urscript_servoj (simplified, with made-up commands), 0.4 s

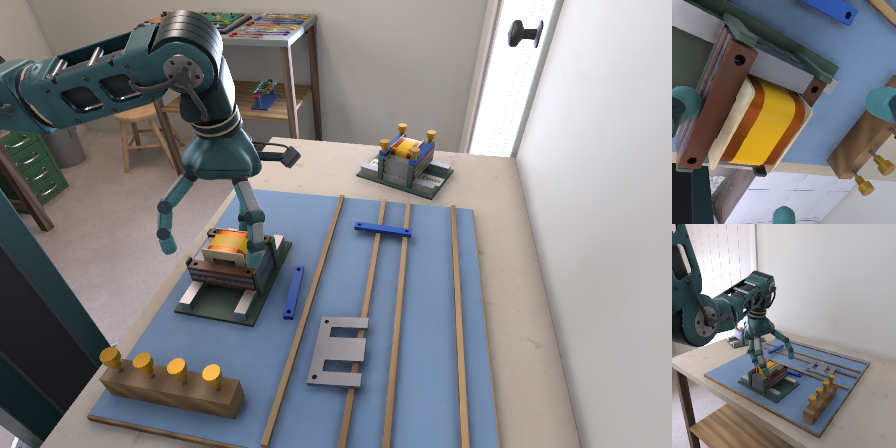R joints -15 6 97 15 -100 107, 403 56 95, 1 -42 -91, 3 -91 42, 119, tips 0 -68 152, 59 34 152, -59 34 152. Torso joints 807. Base. Camera 665 -288 455, -21 74 -64, 97 25 -3
servoj([-0.2674, 0.1078, 1.7015, 0.2626, -1.7402, 1.8633])
rq_move(49)
set_thumb([0.000, -0.068, 0.152])
set_index([0.059, 0.034, 0.152])
set_middle([-0.059, 0.034, 0.152])
set_torso([0.807])
set_base([0.000, 0.000, 0.0000])

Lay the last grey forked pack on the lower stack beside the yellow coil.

servoj([-0.2754, 0.1641, 1.7946, 0.3473, -1.8581, 1.9151])
rq_move(69)
set_thumb([0.000, -0.064, 0.153])
set_index([0.052, 0.031, 0.153])
set_middle([-0.051, 0.030, 0.153])
